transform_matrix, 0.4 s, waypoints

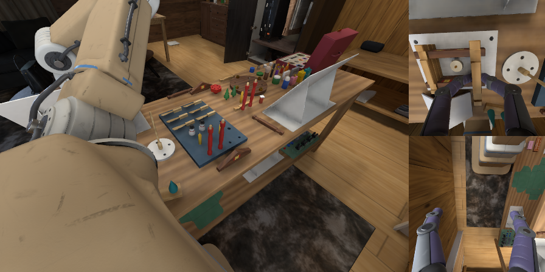R 367 -177 305, 0 0 -100, 0 100 0, 126, tips 0 -74 146, 0 74 147. L 29 574 115, 0 0 -100, 100 -2 0, 12, tips 0 14 145, 0 -15 146. Base. Head 55 45. Camera 72 69 537, 40 58 -71, 82 -57 0
right matrix: -1.000 0.000 -0.002 0.367 0.000 1.000 0.000 -0.177 0.002 0.000 -1.000 0.305; gripper: 0.126; thumb: 0.000 -0.074 0.146; index: 0.000 0.074 0.147
left matrix: 0.023 1.000 0.003 0.029 1.000 -0.023 -0.003 0.574 -0.003 0.004 -1.000 0.115; gripper: 0.012; thumb: 0.000 0.014 0.145; index: 0.000 -0.015 0.146
base: 0.000 0.000 0.000
head: 0.961 0.786

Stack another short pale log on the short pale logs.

right matrix: -1.000 0.001 -0.004 0.367 0.001 1.000 0.000 -0.177 0.004 0.000 -1.000 0.305
left matrix: 0.024 1.000 0.001 0.028 1.000 -0.024 0.002 0.569 0.002 0.000 -1.000 0.089; gripper: 0.000; thumb: 0.000 -0.001 0.138; index: 0.000 0.008 0.135
